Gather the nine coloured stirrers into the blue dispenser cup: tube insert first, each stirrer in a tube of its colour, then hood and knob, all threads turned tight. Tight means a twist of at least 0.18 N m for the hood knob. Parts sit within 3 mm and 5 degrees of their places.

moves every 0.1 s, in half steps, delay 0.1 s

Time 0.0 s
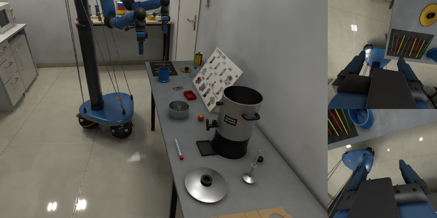C534 R462628611500600500511500401094e405593663 L501628735500600500511500401094e427581763

hold
B500500497
B500500488
B501501476
B502502464
B502502453
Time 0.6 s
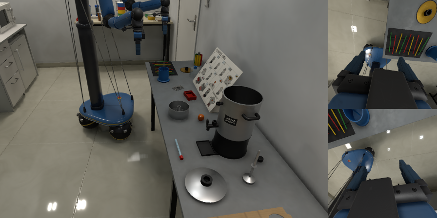C534 R455628606500600500505500400094e402593661 L502628727500600500505500400094e430581760

B502502444
B502502437
B503502431
B503503426
B503503423
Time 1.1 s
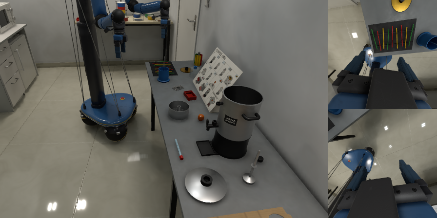C534 R424628589500600500480500402094e386593656 L500628695500600500480500402094e438581745

B502503424
B503502425
B503502429
B503502435
B502503442
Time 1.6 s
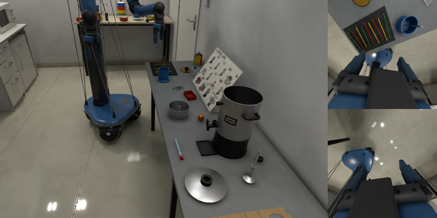C534 R386629581500600500454500411094e368593655 L488628661500600500454500411094e442581726

B501502451
B501501461
B501501472
B501501484
hold
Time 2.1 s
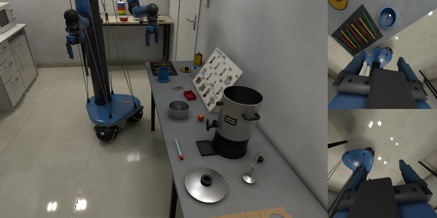C534 R367629581500600500442500418094e360593657 L479627647500600500442500418094e442581717

L502500501
hold
hold
hold
hold
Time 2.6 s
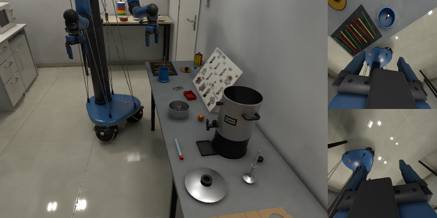C534 R368629581500600500442500418094e360593657 L479628647500600500442500418094e442581717

R500504500 L500504500
R500516500e500516500 L500516500e500516500
R500528500e500532500 L500528500e500532500
R499538502e500542500 L500538500e500542500
R500546500e499542502 L500546500e500542500
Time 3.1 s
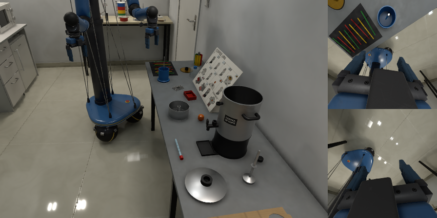C534 R368636581500600500442500418094e360599657 L479635647500600500442500418094e442586717

R500554500e499542504 L500554500e499542502
R500548500e499540502 L500548500e499540502
R500538500e500540500 L499538502e500540500
R500534500e501540498 L499534502e500540500
R500538500e500540500 L500538500e500540500
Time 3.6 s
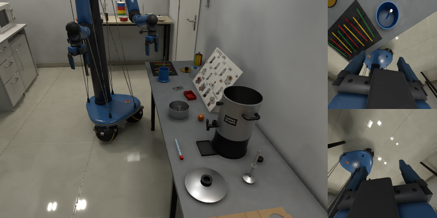C534 R368647580500600500442500418094e360610657 L479646647500600500442500418094e442598717

R500540500e500540500 L500540500e500540500
R499540502e500540500 L500540500e500540500
R499538502e500540500 L500540500e500540500
R500538500e500540500 L500538500e500540500
R500538500e500540500 L500538500e500540500
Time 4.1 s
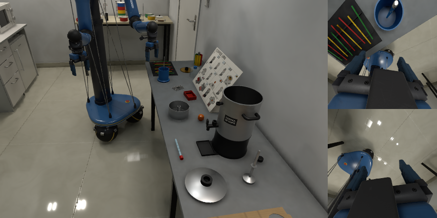C534 R368659581500600500442500418094e360621657 L479658647500600500442500418094e442609717

R500538500e500540500 L500538500e500540500
R500540500e500540500 L500540500e500540500
R500536500e500540500 L500536500e500540500
R500526500e501540496 L500526500e501540498
R500512500e501524496 L500512500e501524498
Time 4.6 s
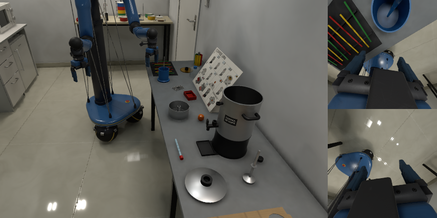C534 R368668580500600500442500418094e360632657 L479667647500600500442500418094e442620717

hold
hold
hold
hold
R501502503 L502500501500500500460
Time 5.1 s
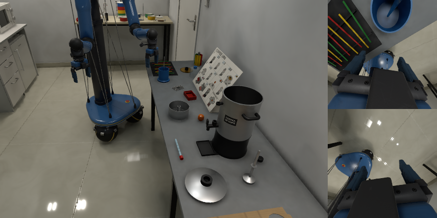C534 R368668581500600500442500418094e360633656 L479667647500600500442500418094e443621717

R510508508 L514496503498498499460
R524518516 L531490508497496497460
R544534532502502501500 L563482515494492493500
R561548547504502501500 L592474522490488492469
R571558560504502501500 L610470531489486489500
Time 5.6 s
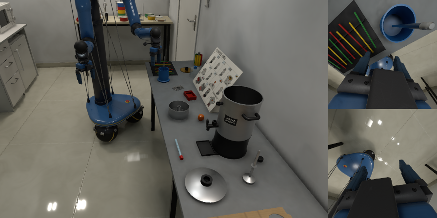C534 R379677589499600502442501419094e360634663 L495663651505600494448498414052e447620719

R573562567504502500500 L619468541490484488500
R567562571504502500500 L620468550492484486500
R558560572504502501500 L618468556492484486500
R548558576504502501500 L617472564491484484500
R538558579 L617476570493484485500
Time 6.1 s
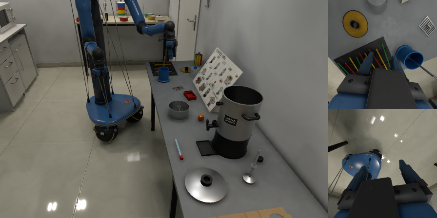C534 R394693607497600505440503420094e357634674 L525655664518598488460496408052e458618724

R528554579502502501500 L611480579495484485500
R517552577504504501500 L608484586496484483500
R505550577504504501500 L605486594496484481500
R491550578504502501500 L599488598498484482500
R478548579503502503500 L593490604498484482500
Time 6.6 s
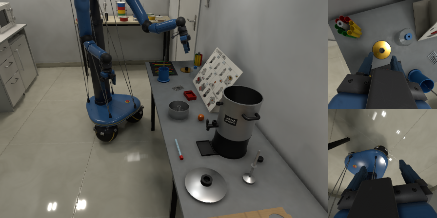C534 R397707628495600508438503422094e348633683 L555651689534593489474498403052e467617733

R468544578503502503500 L588494606498484482500
R458540576503502503500 L574504597501486485500
R448538574503502503500 L561512577502488488500
R436536572503502503500 L540518545
R429534569503502503500 L523518519500498496500
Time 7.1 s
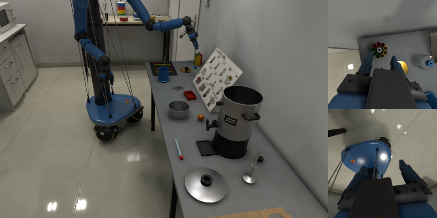C534 R385718649492599510436503423094e335629693 L573653712545589493485500401052e473616741

R425530561500502504500 L509510504
R429524552500502504500
R447516538
R467508524 L500500500
R486504509
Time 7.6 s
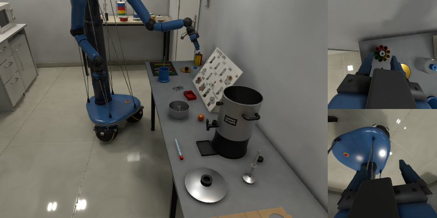C534 R369724661489599511435502424094e327623702 L575654712547588493485500401052e473616742

hold
R500500500
hold
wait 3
L501500498
L501504496
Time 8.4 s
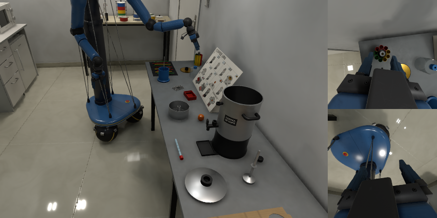C534 R368724662489599511435502424094e327623703 L575654712547588493485500401052e473615742

L506514496500498500500
L512526496
L518534498
L520538499
L518530498
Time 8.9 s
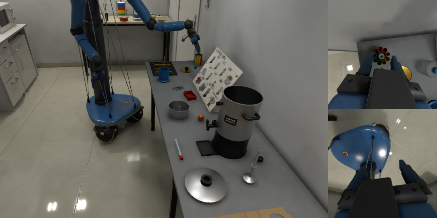C534 R368724662489599511435502424094e327623703 L578661711546588493486500401052e476613741

L511518498
L503508499
L500502500
hold
L500498500500500500460
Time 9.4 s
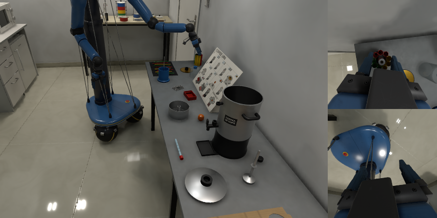C534 R368724662489599511435502424094e327623703 L580664711547588493486500401052e477612740

L500498500500500500460
L500500500500500500460
hold
L500500500500500500460
L500498500500500500468
hold
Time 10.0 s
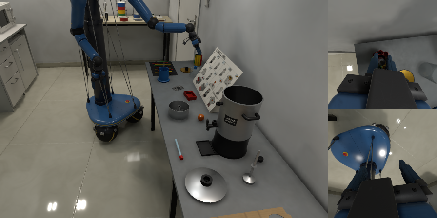C534 R368724662489599511435502424094e327623703 L580664711546588493486500401017e477612740

hold
hold
hold
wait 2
L498486499
L498470495500502500500
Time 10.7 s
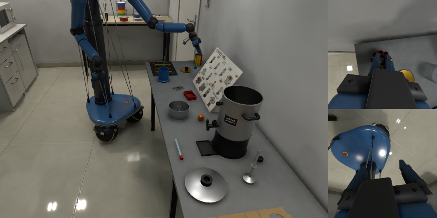C534 R368724662489599511435502424094e327623703 L580662711546588493486500401016e477612740

L493452480500504500500
L485440460500508500500
L473440430500514500500
L460446403500520500500
L446448389502524501500
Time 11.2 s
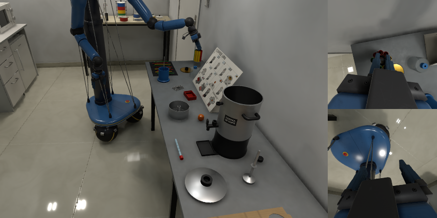C534 R368724662489599511435502424094e327623703 L573648693545588488473500404016e476611735

L437448386500526500500
L432446388500526500500
L426446392499526502500
L419446398499526502500
L413448402500526500500
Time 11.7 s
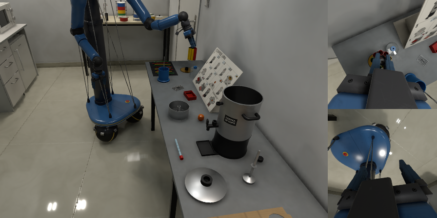C534 R368724662489599511435502424094e327623703 L555634666541589478453500412016e470610723

L407450407500526500500
L403448412500526500500
L399450418497526501500
L394450425497526501500
L393452433500526500500
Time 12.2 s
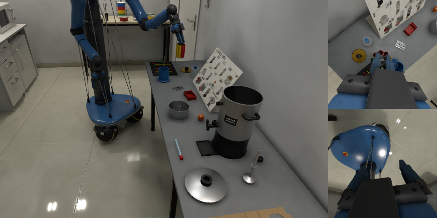C534 R368724662489599511435502424094e327623703 L527621642534588468433500426016e462609713

L394454442500526500500
L408468454500522500500
L427482468500518500500
L456496481
L481506493499504502500
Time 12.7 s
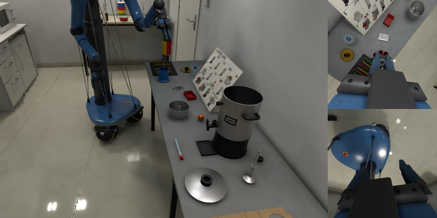C534 R368724662489599511435502424094e327623703 L505613631529588463420500439016e454609707

L496506499
hold
hold
hold
hold
hold
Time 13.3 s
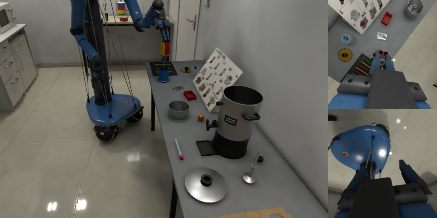C534 R368724662489599511435502424094e327623703 L505614631528588462420500440016e454610707

hold
L498500499
L494500498
L493502495
L495504496
L497506497
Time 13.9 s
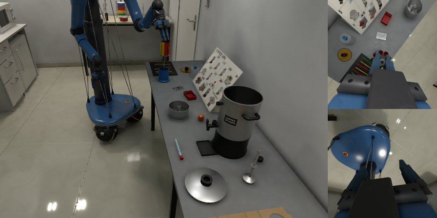C534 R368724662489599511435502424094e327623703 L504615630528588462420500440016e453610707

L498508499
L500510500
L499510502
L499510502
L500508500
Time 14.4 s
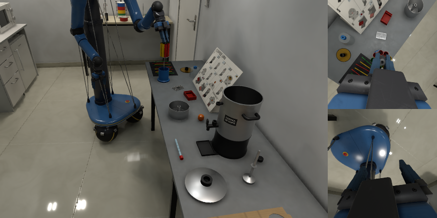C534 R368724662489599511435502424094e327623703 L504618630528588462420500440016e452611708

L500508500
L498510499
L498510499
L500508500
L500508500
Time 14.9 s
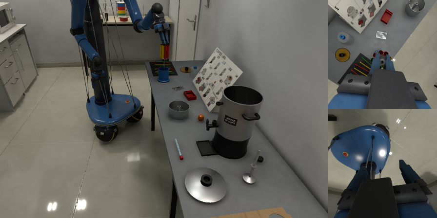C534 R368724662489599511435502424094e327623703 L503620630528588462420500440016e452612709

L499508502
L500500500
hold
hold
hold
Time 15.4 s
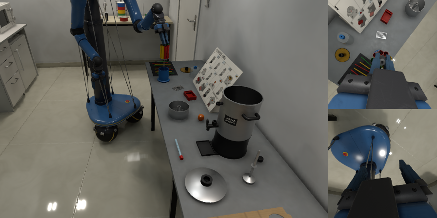C534 R368724662489599511435502424094e327623703 L503620630528588463420500440016e452612709

hold
hold
hold
L502500501
L504500501
L501500503
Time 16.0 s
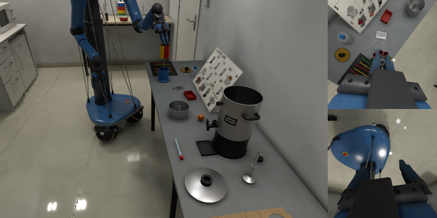C534 R368724662489599511435502424094e327623703 L504621630528588462420499440016e452612709

L495500502
L494500498
L498498495
L501498498
L503498503500502500500
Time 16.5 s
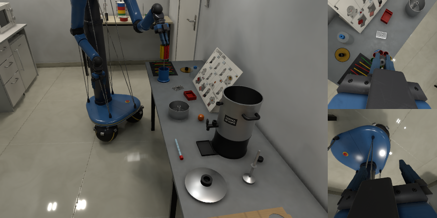C534 R368724662489599511435502424094e327623703 L503621630528588463420500440016e452612709

L500498504
L496500500500500500500
L498500495
L504498495
hold
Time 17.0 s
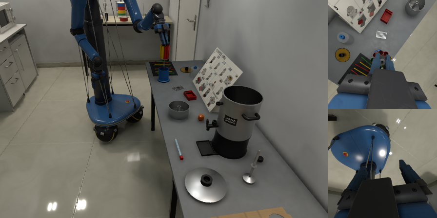C534 R368724662489599511435502424094e327623703 L503621629528589463420500440016e452612709

L499498502
L499502504
L499504502
L500504500
L500506500
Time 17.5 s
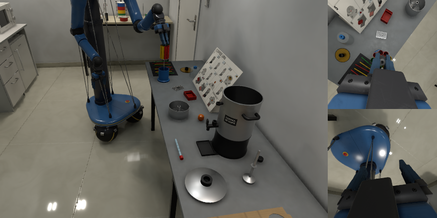C534 R368724662489599511435502424094e327623703 L504621630528588462420500440016e452612709

hold
hold
hold
L499506502
L498514499
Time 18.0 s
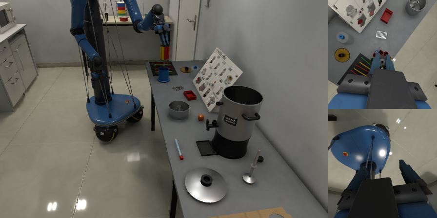C534 R368724662489599511435502424094e327623703 L504623630528588463420500440016e451613710

L500528500
L499542502
L499558502
L500568500
L500576500
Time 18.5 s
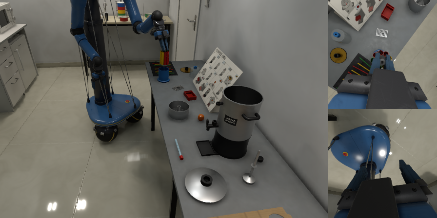C534 R368724662489599511435502424094e327623703 L504636630528589463420500440016e449617714

L499580502
L499578502
L500572500
L500560500
L499548502
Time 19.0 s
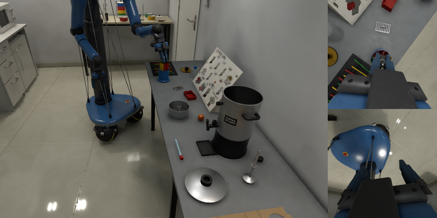C534 R368724662489599511435502424094e327623703 L504656630528589463420500440016e446620718

L500532500
L500518500500500500524
hold
hold
L500500500
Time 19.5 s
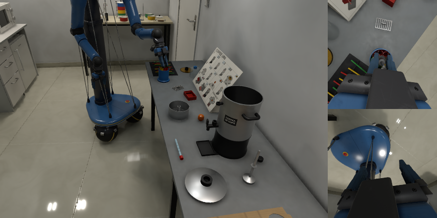C534 R368724662489599511435502424094e327623703 L504661630528588463420500440038e445621719

hold
hold
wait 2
L495486509
L487470518
L475450531
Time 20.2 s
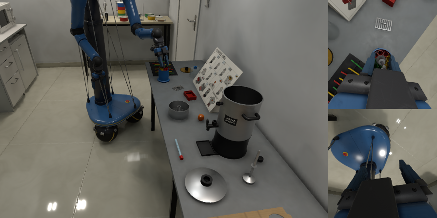C534 R368724662489599511435502424094e327623703 L503659631528588463420500440040e445622720

L469438542503502499500
L472450545509510493500
L479478539516520487500
L490516532527536480500
L499546532538550474474
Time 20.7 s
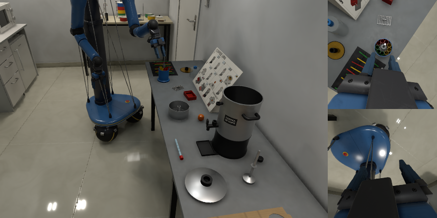C534 R368724662489599511435502424094e327623703 L496649641530589467414511450040e440625725

L501558537543556472500
L497556546546560470500
L490552558549562472500
L486546570551564474500
L479538582554564478500
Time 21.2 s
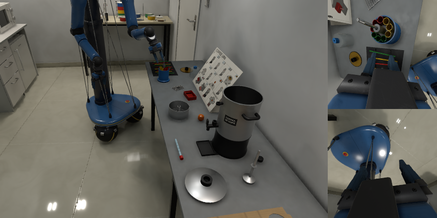C534 R368724662489599511435502424094e327623703 L495664654541590486411543514022e434629733

L474534595555562478500
L467528607557562481500
L462522616558562484500
L457514623559560486500
L458512625558558488500
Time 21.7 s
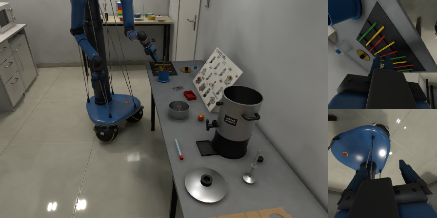C534 R368724662489599511435502424094e327623703 L486672683555584504448530580014e422634756

L464516606549548491500
L473524582537534493500
L485528546523520496500
L495528519511508498500
L498516506
